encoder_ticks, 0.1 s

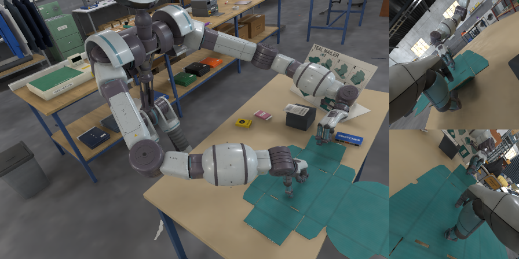R joints 76 24 -70 70 84 -55 -57, 801 12 823, 17 -2 -99, 5 100 -1, 52, tips 22 10 154, 21 110 155, 8 55 93. L joints 75 38 -67 45 136 -77 -111, 799 281 836, 11 -44 -89, 9 90 -43, 18, tips 24 -31 133, 26 -84 135, 8 -54 93. Torso joints 516. Base. Camera 1048 -662 1673, -61 52 -60, 73 67 -17
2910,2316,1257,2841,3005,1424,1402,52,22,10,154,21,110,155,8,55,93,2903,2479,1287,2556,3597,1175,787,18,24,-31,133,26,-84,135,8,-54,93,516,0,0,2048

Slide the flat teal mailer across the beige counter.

2900,2313,1263,2825,3017,1433,1378,50,24,10,154,22,107,155,8,55,93,2910,2480,1282,2564,3586,1183,798,15,24,-32,133,26,-82,135,8,-54,93,514,0,0,2048
